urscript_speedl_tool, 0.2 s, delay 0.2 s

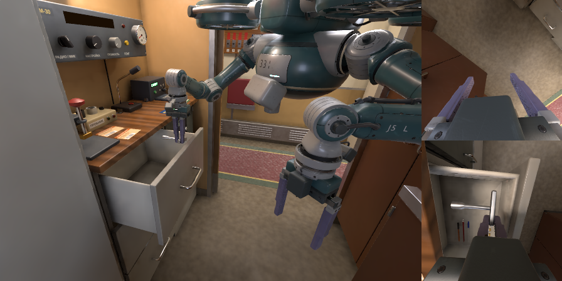R -114 331 671, 0 100 0, 96 0 -27, 11. L 181 326 277, 0 100 0, -49 0 87, 80. Camera 1090, 1 44 90, 100 -2 0

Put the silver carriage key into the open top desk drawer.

speedl(in_tool([-0.001, -0.077, 0.185, 0.00, 0.00, 0.00]), a=5) # right
rq_move(255) # right
speedl(in_tool([0.000, 0.000, 0.000, 0.00, 0.00, 0.00]), a=5) # left
rq_move(0) # left
